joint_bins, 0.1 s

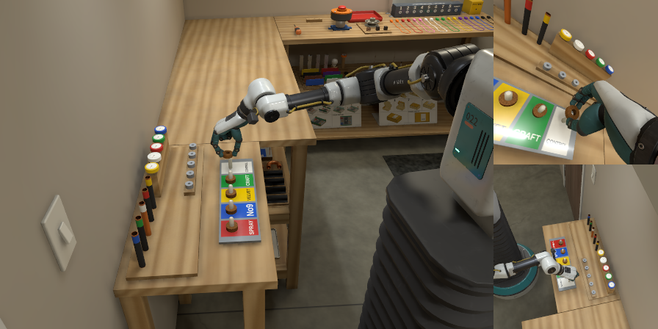R joints -6 63 95 47 -50 25, 440 -557 79, 2 0 -100, 97 -26 2, 25, tips 15 26 125, 24 66 125, 6 66 126, -10 41 62, -21 40 56. Torso joints 409. Base. Camera 544 519 784, -12 -81 -57, -99 17 -3

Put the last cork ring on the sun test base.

128 126 127 127 129 127 27 128 128 128 128 128 128 128 128 128 128 128 128 128 128 128 128 128 128 128
